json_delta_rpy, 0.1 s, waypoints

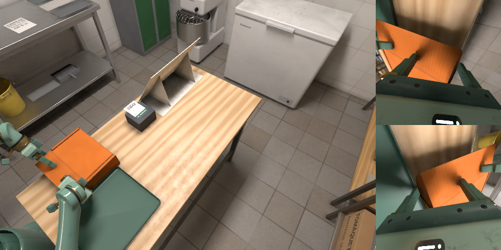R 545 -177 62, 6 59 -80, -22 79 57, 100. L 511 12 68, 24 -45 -86, -5 88 -47, 100. Base. Camera 657 -716 911, 42 41 -81, 71 -71 0

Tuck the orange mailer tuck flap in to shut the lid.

{"right": {"position": {"x": 0.0, "y": 0.0, "z": -2.0}, "rotation": {"roll": -4.3, "pitch": -0.4, "yaw": -0.1}}, "left": {"position": {"x": 1.4, "y": 1.4, "z": 0.0}, "rotation": {"roll": 4.0, "pitch": 0.6, "yaw": 0.0}}, "base": {"forward": 0.1, "left": -0.1, "turn_left": 0.0}}
